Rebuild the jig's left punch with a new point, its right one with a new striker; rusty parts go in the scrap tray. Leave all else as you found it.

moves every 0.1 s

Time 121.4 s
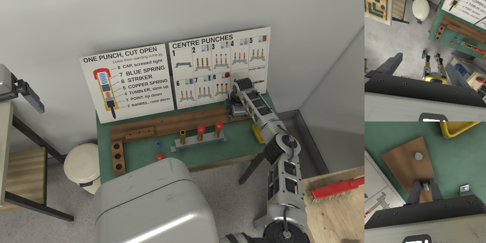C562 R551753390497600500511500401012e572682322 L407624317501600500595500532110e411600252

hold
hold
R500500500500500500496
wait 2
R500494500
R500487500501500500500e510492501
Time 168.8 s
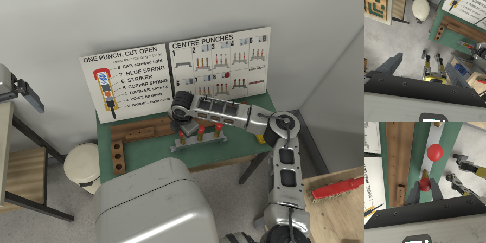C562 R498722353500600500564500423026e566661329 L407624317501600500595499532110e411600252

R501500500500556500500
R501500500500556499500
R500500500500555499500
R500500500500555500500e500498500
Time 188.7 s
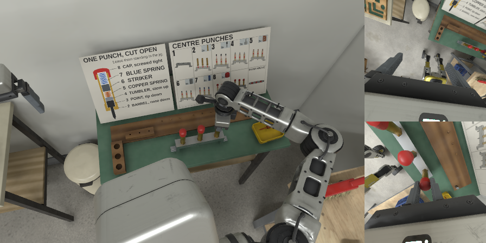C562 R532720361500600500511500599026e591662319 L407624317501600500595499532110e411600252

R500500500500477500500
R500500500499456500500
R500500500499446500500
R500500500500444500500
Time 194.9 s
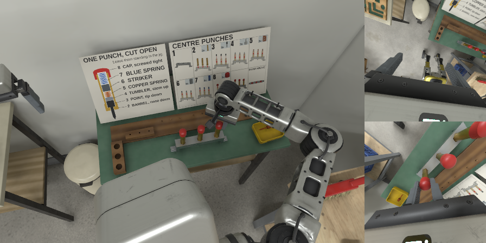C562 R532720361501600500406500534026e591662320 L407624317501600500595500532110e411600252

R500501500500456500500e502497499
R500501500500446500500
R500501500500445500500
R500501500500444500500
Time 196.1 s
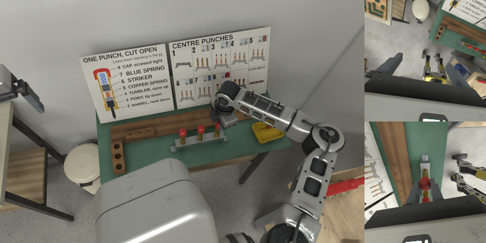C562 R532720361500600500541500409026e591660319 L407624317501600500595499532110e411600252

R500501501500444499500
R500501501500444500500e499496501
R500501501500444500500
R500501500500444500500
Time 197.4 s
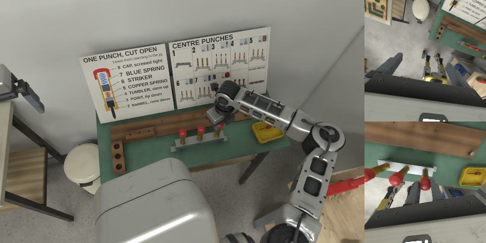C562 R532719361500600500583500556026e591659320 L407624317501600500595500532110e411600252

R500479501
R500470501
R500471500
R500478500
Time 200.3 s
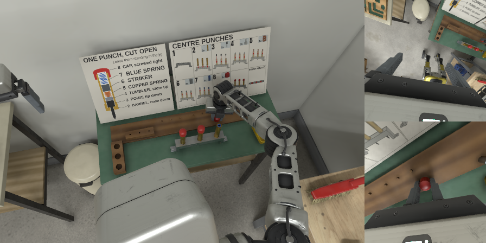C562 R535751385500600500600500496026e569674326 L407624317501600500595500532110e411600252

hold
R500500500
hold
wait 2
R500494500
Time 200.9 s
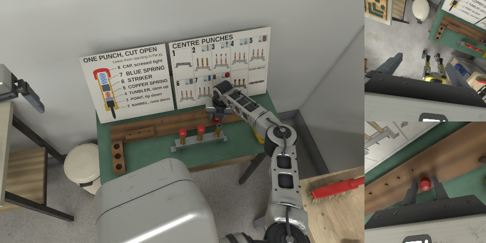C562 R535751385500600500600500496040e569674326 L407624317501600500595500532110e411600252

R500486500
R500475500500499500500
R500467498499499499478
R499459495500499500500
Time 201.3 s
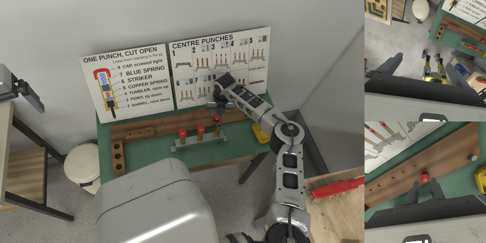C562 R535740385501600500600499497018e572670326 L407624317501600500595500532110e411600252

R499455492500498500500
R500452490500497500500e516476498
R499452488499496500500e513476498
R498454486499496500500e513479496
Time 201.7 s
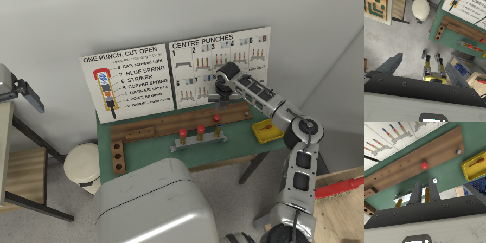C562 R534719380500600500600500502018e580660325 L407624317501600500595500532110e411600252

R498459482499495500500
R497475471499491500500
R496493461500488500500
R496506463500488500500
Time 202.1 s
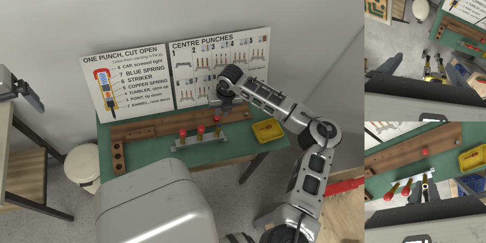C562 R533710369500600501599500513018e588656322 L407624317501600500595499532110e411600252

R497512471499491500500
R498510483499495500500
hold
hold
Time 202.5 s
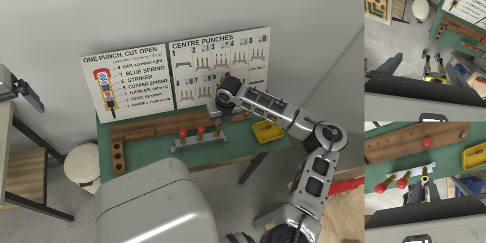C562 R533713361500600500598500522018e592657319 L407624317501600500595499532110e411600252

hold
R500506500
R500511500
R500513500
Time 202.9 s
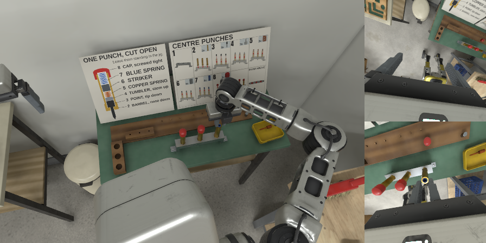C562 R533716361500600500598500522018e591658320 L407624317501600500595500532110e411600252

R500511500
R500507501
R500504501
R499502500
hold
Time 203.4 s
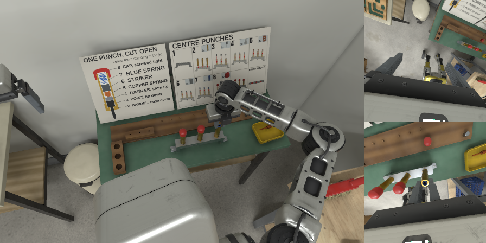C562 R532719361500600500598500522018e591660320 L407624317501600500595500532110e411600252

hold
hold
R500501500500500500491
hold
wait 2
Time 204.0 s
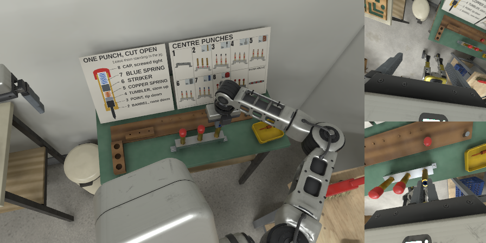C562 R532719361500600500598500522012e591660320 L407624317501600500595500532110e411600252

R500501499500500500496
hold
R500501500
hold
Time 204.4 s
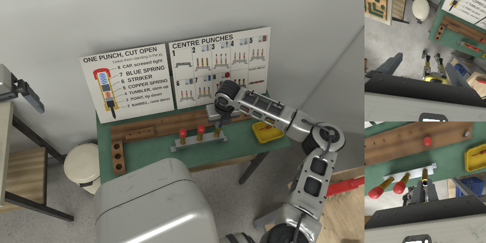C562 R532719361500600500598500522012e591660320 L407624317501600500595499532110e411600252

hold
R500495500
R500488500
R500477501e500488501
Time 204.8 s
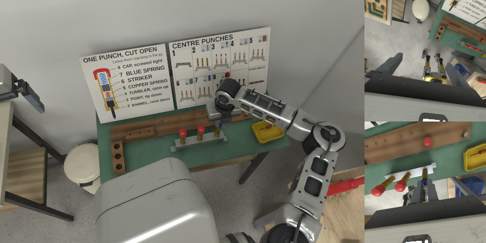C562 R532715361500600500598500522012e591659320 L407624317501600500595500532110e411600252

R499468504
R494464512
R489466522
R486480530
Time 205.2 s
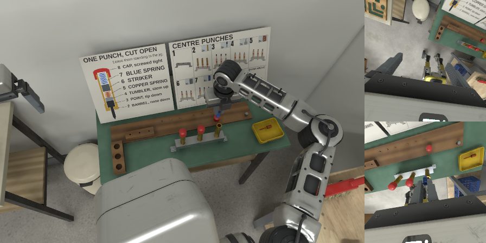C562 R529701368500600500598500522012e587653322 L407624317501600500595500532110e411600252

R485497534
R488520527500499500500
R492539516
R496550510e489518504
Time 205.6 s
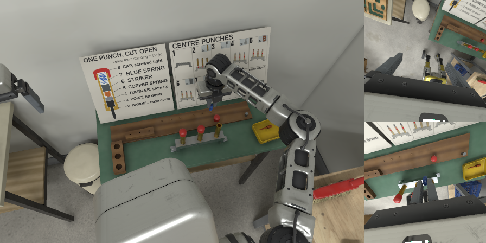C562 R524711377500600499597500523012e576656326 L407624317501600500595500532110e411600252

R497551508
R497551508
R496550507
R497544506
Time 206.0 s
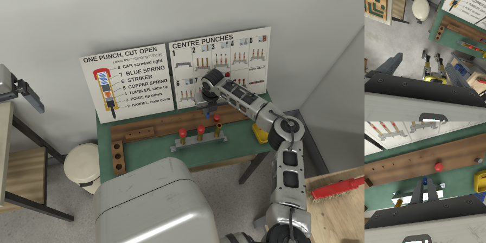C562 R523733381500600499597500523012e570665327 L407624317501600500595500532110e410600252

R498537505
R499527503
R500519501
R500513500
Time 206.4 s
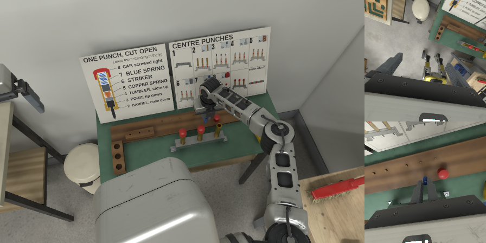C562 R523744382500600500597500523012e566671327 L407624317501600500595500532110e411600252

R500509500
R500504500
R500501500500500500512
hold
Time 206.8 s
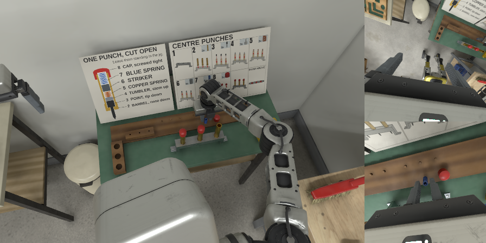C562 R523746382500600500597500523024e566672327 L407624317501600500595500532110e411600252

hold
hold
R500490500
R500479500502499501512e510487502
R500470501507497503500e523482499
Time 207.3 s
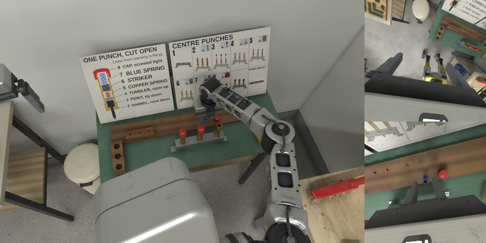C562 R523741382500600501597500523036e568670327 L407624317501600500595500532110e411600252

R500466501511494505500e530482496
R499464501514492506500
R499464501516491506500
R499464501516491506500
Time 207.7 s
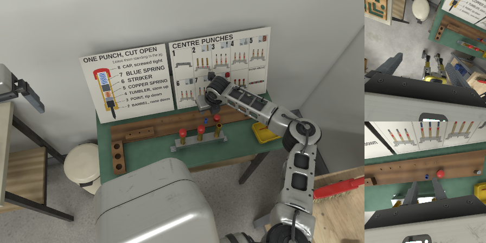C562 R522726382490597520594502534036e582663324 L407624317501600500595499532110e411600252

R499463502516491506500
R499464502515491506500
R498464501515491506500
R498464500516491506500
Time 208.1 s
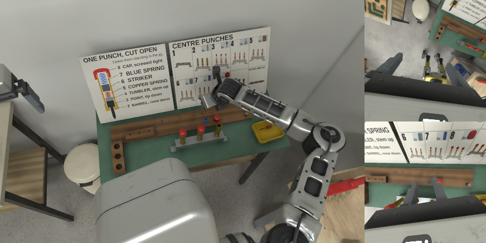C562 R522710383478589540588501547036e593659319 L407624317501600500595499532110e411600252

R500466499516492507500
R502472495516493508500
R503480491516494508500
R505488486516496509500
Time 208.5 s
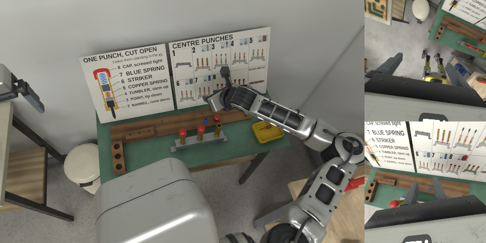C562 R522698381463573557583498556036e604658311 L407624317501600500595499532110e411600252

R507494481515497510500
R508496479515497511500
R508496479516497511500
R508496479516497511500
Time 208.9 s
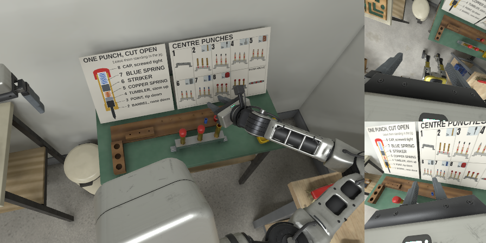C562 R526696372451552570581498559036e615660298 L407624317501600500595499532110e411600252

R508497480515498510500
R507503482513499508500
R506510485511501507500
R506515487509503506500
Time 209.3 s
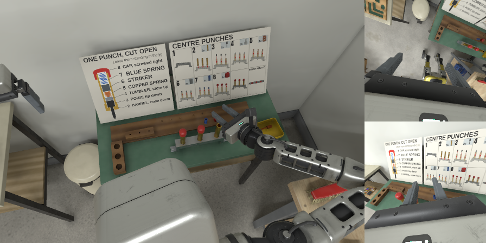C562 R529697364444531577580497559036e620660288 L407624317501600500595499532110e411600252

R507524488509506506500
R508534487509508507500
R509541486509510507500
R509544486510511507500
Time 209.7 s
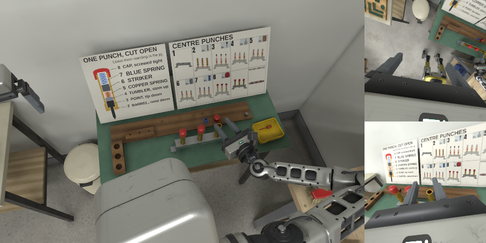C562 R533711358452516586587498549036e619667290 L407624317501600500595499532110e411600252

R507539487509510506500
R505530490506508504500
R503517494503504502500
R501506498501501501500
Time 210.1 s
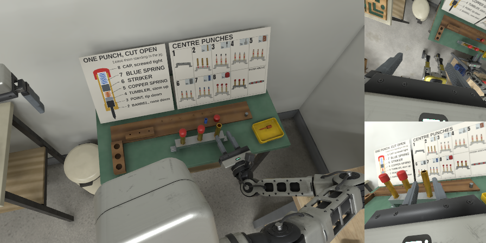C562 R535724354461504592592500539036e614679293 L407624317501600500595499532110e411600252

hold
hold
R498503507
R496506513
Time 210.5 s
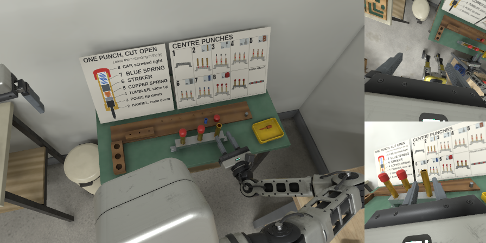C562 R535725355461504592592500539036e613680293 L407624317501600500595500532110e411600252

R493508518
R492507520
R493504516
R496501511
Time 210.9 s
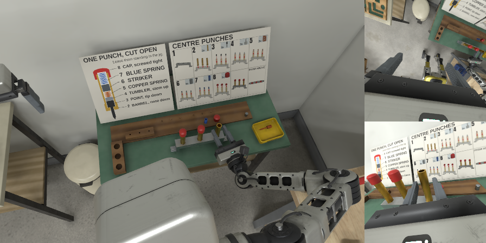C562 R532727363461504592592500539036e610683296 L407624317501600500595500532110e411600252

hold
hold
R500500500
R500500500500501500464
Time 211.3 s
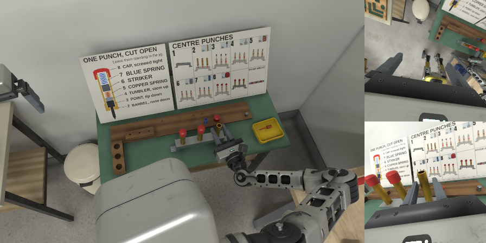C562 R531727364461504592592500539036e609684296 L407624317501600500595500532110e411600252

hold
R500500500500500500500
hold
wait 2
R500495500
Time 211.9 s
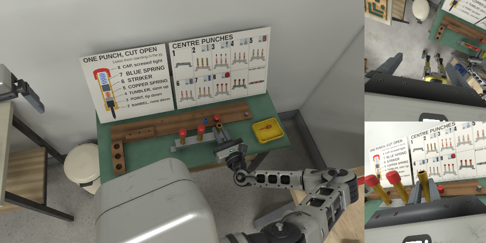C562 R531727364461504592592500539019e609684296 L407624317501600500595500532110e411600252

R500488500
R500475500
R500467500
R500468500
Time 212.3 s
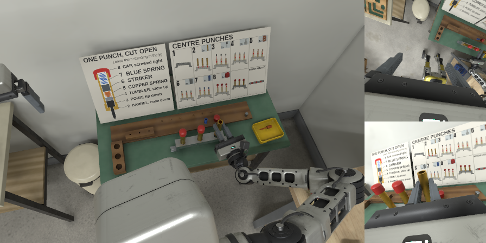C562 R531718364461504592592500539019e612679295 L407624317501600500595500532110e411600252

R500476500
R500486500
hold
hold
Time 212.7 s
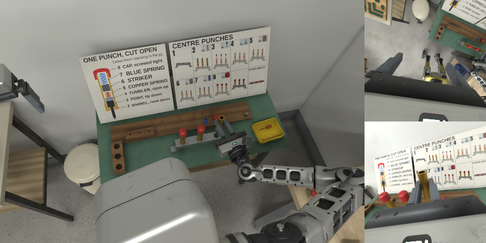C562 R531712364461504592592500539019e614676295 L407624317501600500595500532110e411600252

hold
R503500500498502501500
R506501501496504502500
R511501503493507504500
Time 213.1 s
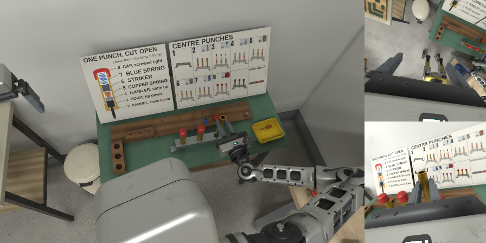C562 R533712364465507593594503535019e614676294 L407624317501600500595500532110e411600252

R516501504490510505500
R518502503488512506500
R518502502487512506500
R518502503487512506500
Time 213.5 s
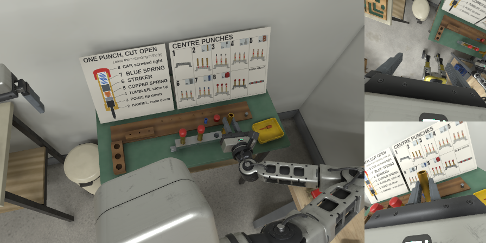C562 R540713366478520595597515519019e615673294 L407624317501600500595500532110e411600252

R518502503487512506500
R518502502488512506500
R517503501488512506500
R518502502487512506500
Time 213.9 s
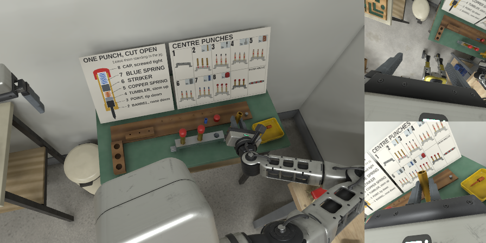C562 R548715367494540592596526495019e616670294 L407624317501600500595500532110e411600252

R518502502487512506500
R518502501487512506500
R517503501488512506500
R517502501488512506500
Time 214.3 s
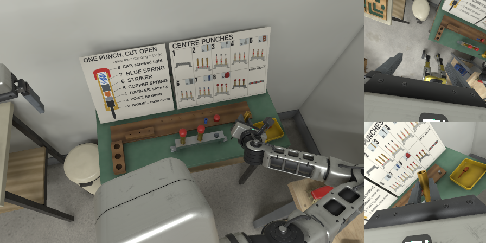C562 R556716367506557582591531472019e617667293 L407624317501600500595500532110e411600252

R517502500487512506500
R517502500487512506500
R516502500488512506500
R516502500487511505500
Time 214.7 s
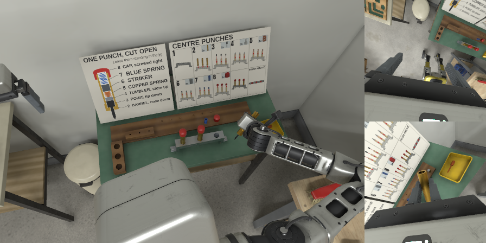C562 R563717368513570570583531453019e617665294 L407624317501600500595500532110e411600252

R516502500487511506500
R516503500488512506500
R516506499488512506500
R515512499487512506500
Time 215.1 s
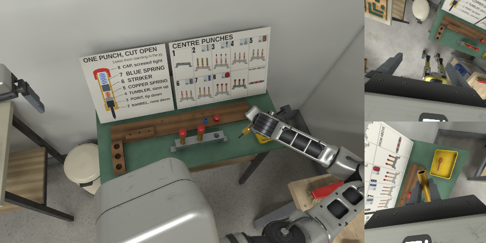C562 R570719368517585550569526432019e617665294 L407624317501600500595500532110e411600252

R515516499487512506500
R515520499487512506500e496502506
R515523499487512506500e495503507
R515524499488512506500e494504508
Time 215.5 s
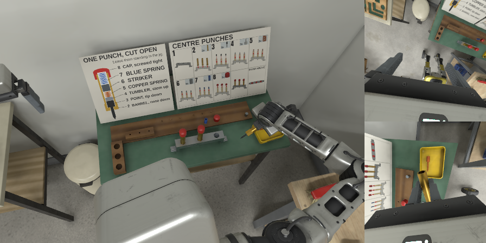C562 R576727367517593532555518418019e615666297 L407624317501600500595500532110e411600252

R515524499488512506500
R515523499488511506500
R514522499488511506500
R511518499490509504500
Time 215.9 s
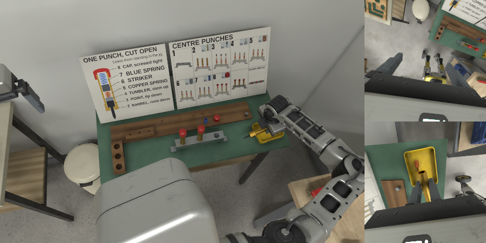C562 R583739367512599509537504407019e612669300 L407624317501600500595500532110e411600252

R507512499493506503500
R504505499496503502500
R501501500
hold
